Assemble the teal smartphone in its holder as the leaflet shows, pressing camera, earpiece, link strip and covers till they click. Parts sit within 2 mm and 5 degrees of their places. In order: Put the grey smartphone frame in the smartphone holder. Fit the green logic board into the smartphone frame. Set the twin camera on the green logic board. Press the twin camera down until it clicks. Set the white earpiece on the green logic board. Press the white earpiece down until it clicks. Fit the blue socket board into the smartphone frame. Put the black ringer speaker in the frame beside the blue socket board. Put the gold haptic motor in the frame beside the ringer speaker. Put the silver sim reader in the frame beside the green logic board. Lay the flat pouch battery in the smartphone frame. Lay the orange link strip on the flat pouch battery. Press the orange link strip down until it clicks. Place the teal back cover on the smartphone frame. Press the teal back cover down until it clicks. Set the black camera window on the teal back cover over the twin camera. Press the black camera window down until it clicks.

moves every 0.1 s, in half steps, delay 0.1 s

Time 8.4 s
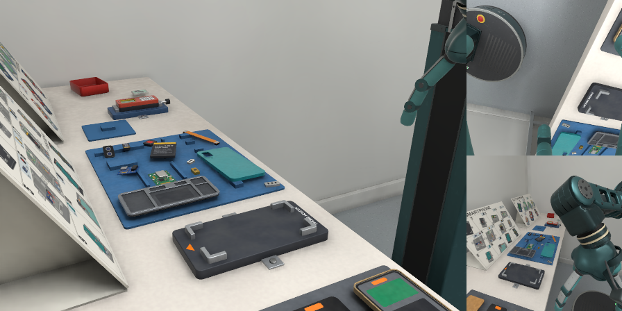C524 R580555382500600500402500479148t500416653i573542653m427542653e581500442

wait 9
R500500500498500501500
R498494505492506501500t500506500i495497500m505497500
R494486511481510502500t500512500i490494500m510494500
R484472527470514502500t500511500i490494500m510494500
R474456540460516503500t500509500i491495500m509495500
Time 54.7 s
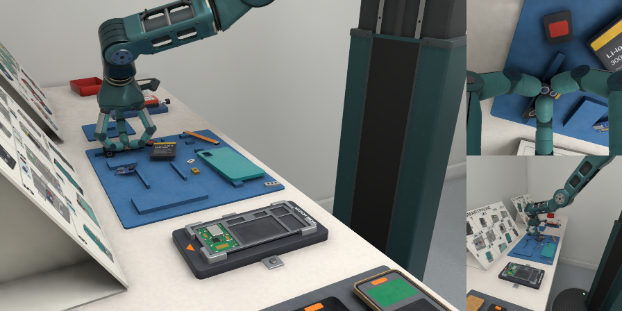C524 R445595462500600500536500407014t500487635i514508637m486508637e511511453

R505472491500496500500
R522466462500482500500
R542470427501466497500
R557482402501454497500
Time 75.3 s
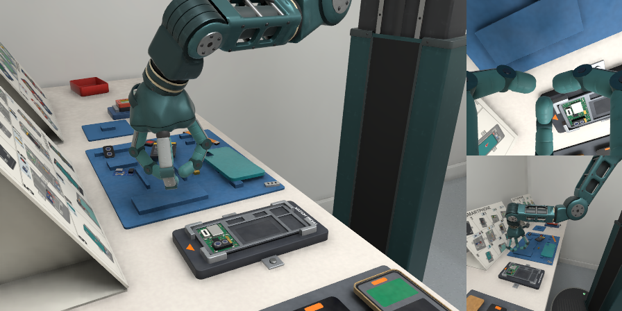C524 R476582403511599501592490461020t500482636i516509636m484509636e536517439

R437506598500478489500i499500500m501500500
R437506598499478487500
R438504598500478489500
R442504591498482490500
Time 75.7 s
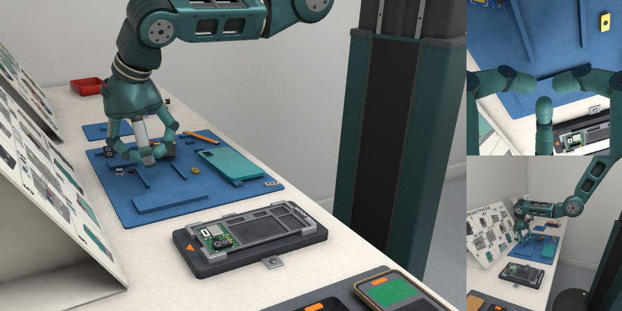C524 R465583421519598502595483474019t500483636i515509636m485509636e531516444

R455504571499486494500t500501500i499499500m501499500
R471502548501492497500
R486500524502496499500
hold
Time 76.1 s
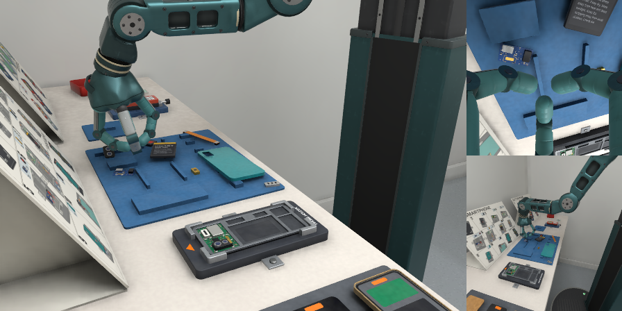C524 R457584434523597503596478482017t500483636i514508636m485508636e524514448

hold
hold
hold
R502502499497500512500t500497500i503502500m497502500
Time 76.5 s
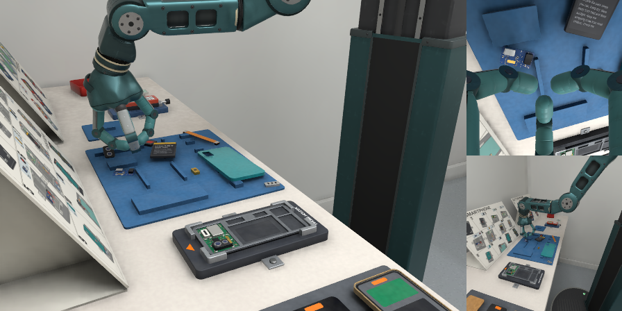C524 R457584434523597503596478482016t500484636i514508636m486508636e523514448

R503500501495500524500t500491500i508504500m493504500
R507500501496500530500t500486501i512507500m488507500
R504498500496500530500t500485504i515509506m485509506
R504500498497500519500t500485510i516509513m484509513
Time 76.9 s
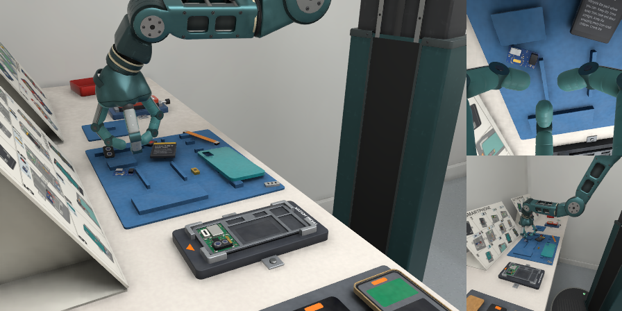C524 R457584434507600501598494483036t500473637i523513636m478513636e531517450

R500500500499500507500t500486514i514508515m485508515
Rt500490511i509505510
hold
hold
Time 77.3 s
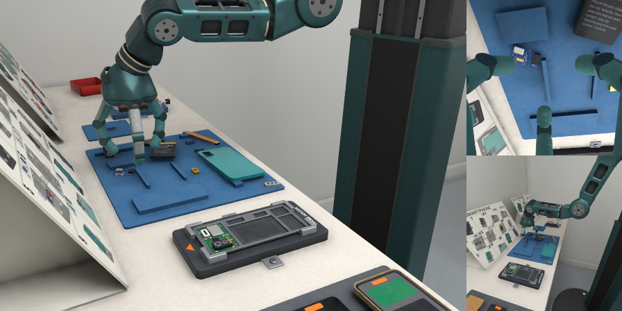C524 R457584434501600500599499483072t500457651i539522652m461523652e536519452

hold
Rt500498500
hold
hold
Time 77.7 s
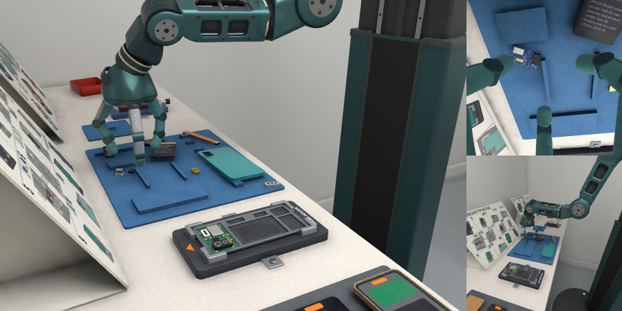C524 R457584434501600500598499483074t500455652i539523652m460523652e536519452

hold
R492498512503496503500
R484494527507490506500
R469488549515482509500
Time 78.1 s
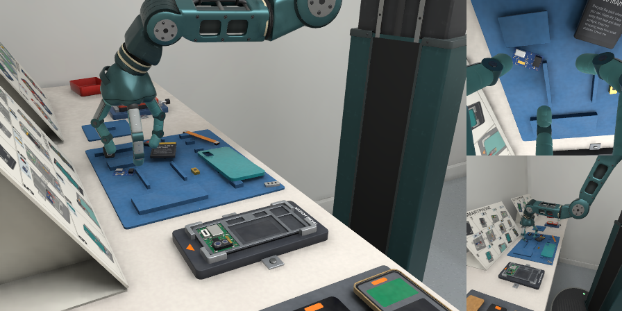C524 R456583436500600501599501485074t500455652i539523652m460523652e536519452

R461484559522476510500
R464486556521478508500
R475492537513484505500
R487496519
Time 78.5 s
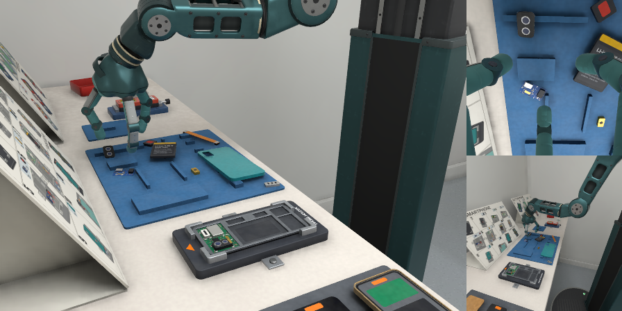C524 R449581447493599513600507500074t500455652i539523652m461523652e535519454

hold
R500500500501500502500
R502500499
hold
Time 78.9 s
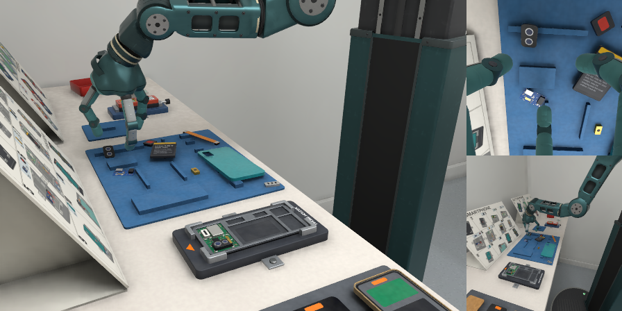C524 R447581448491599515600508502074t500455652i539523652m461523652e534519454

R500500496499500498500
R505506476493500494500
R508512455484500489500
R511514445479500487500
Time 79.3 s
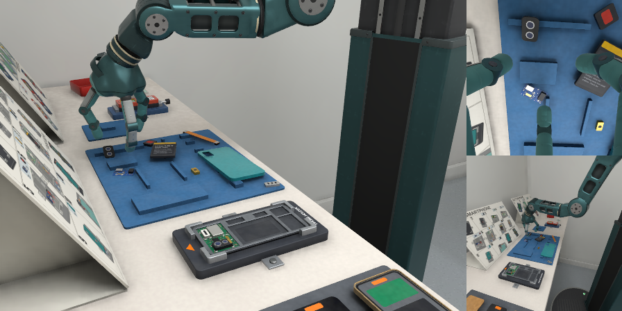C524 R448581445494599512600506502074t500455652i539523652m461523652e534519454

R509514446480500489500
R506508464486500493500
hold
hold
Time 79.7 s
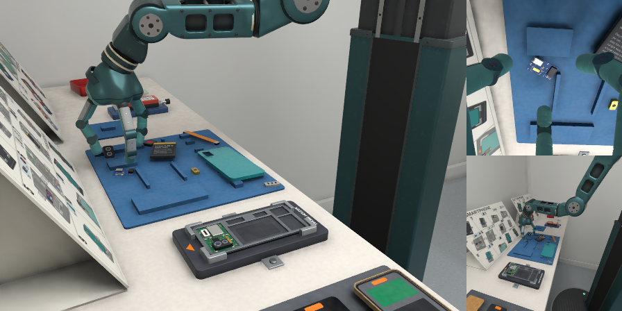C524 R450584436501600500600499501074t500455652i539523652m461523652e531517452

hold
hold
hold
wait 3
R497494523509500505500
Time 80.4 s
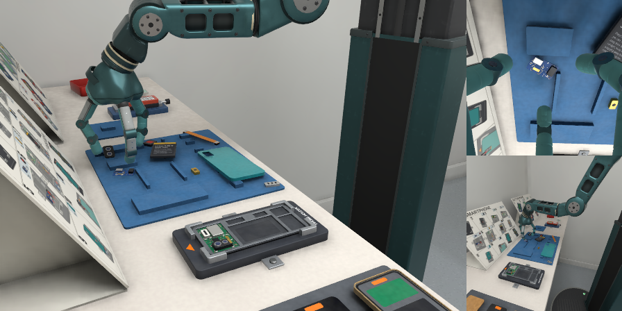C524 R450583436501600500600499501074t500455652i539523652m461523652e531517452

R492488545517500510500
R490484557521500513500
R491484554520500511500
R494492536514500507500
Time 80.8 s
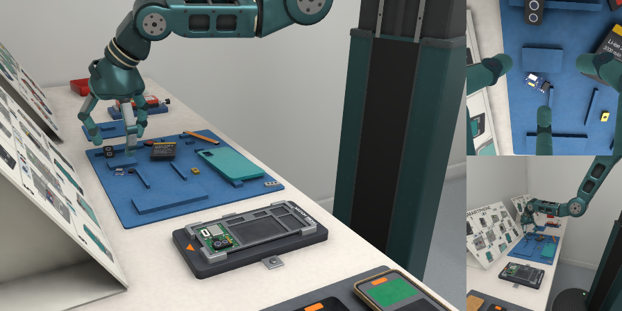C524 R448581445494599511600506502074t500455652i539523652m461523652e534519454

hold
R498500501
hold
R500500496498500501500
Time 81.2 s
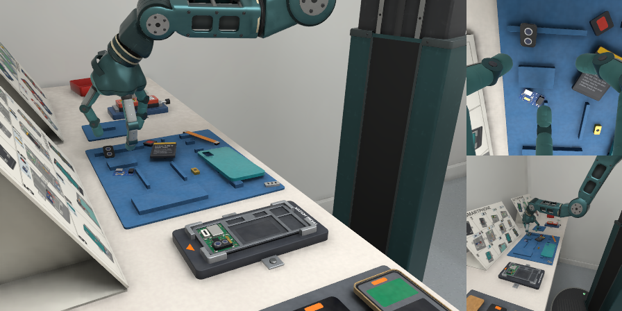C524 R447580448492599515600508502074t500455652i539523652m461523652e534519454

R505506478491500495500
R509512457483500490500
R510514443479500487500
R511514445480500489500
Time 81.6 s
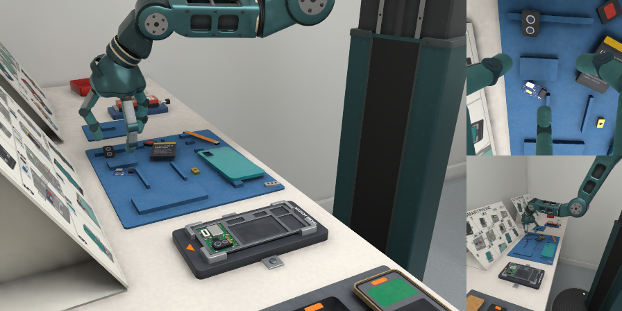C524 R449582442496600507600504502074t500455652i539523652m461523652e532518453

R506508464488500492500
R502504486
hold
hold
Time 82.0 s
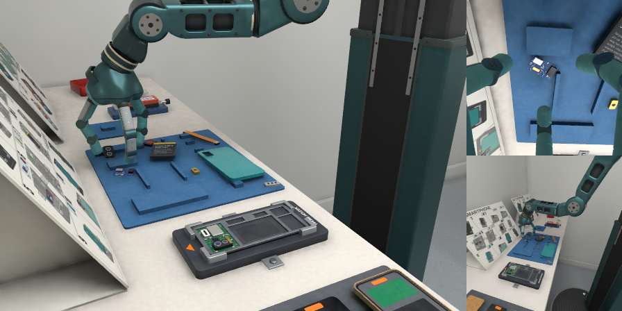C524 R450584436501600500600499501074t500455652i539523652m461523652e531517452

hold
hold
hold
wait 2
R497494523507500506500
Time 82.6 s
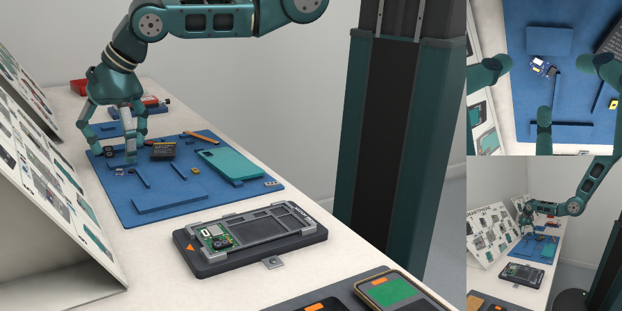C524 R450584436501600500600499501074t500455652i539523652m461523652e531517452

R492488545516500511500
R491484559521500513500
R489484555520500511500
R494490536514500507500
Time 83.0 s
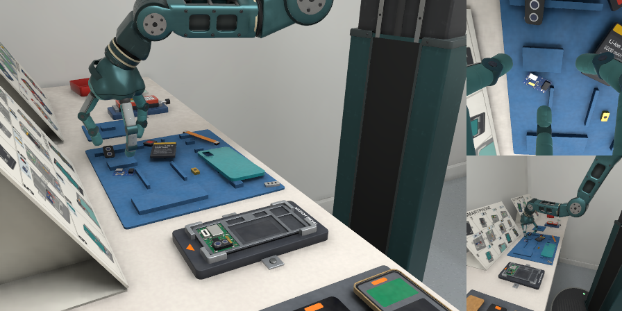C524 R448581444495599509600505502074t500455652i539523652m461523652e533518453

hold
hold
hold
R500500500
